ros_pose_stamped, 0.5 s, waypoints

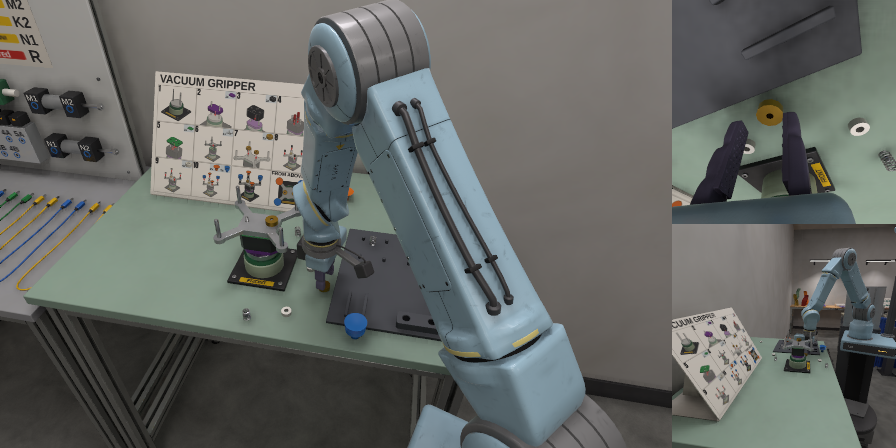R 440 -257 34, 0 0 -100, -10 99 0, 34. Base. Camera 149 261 651, 35 -70 -62, -89 -46 2
pose: {position: {x: 0.4401, y: -0.2575, z: 0.0343}, orientation: {x: -0.051, y: 0.999, z: -0.002, w: 0.002}}
gripper: {position: 0.0335}
base: {forward: 0.0000, left: 0.0000, turn_left: 0.000}

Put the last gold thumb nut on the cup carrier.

pose: {position: {x: 0.4417, y: -0.2569, z: 0.0230}, orientation: {x: -0.046, y: 0.999, z: -0.004, w: -0.002}}
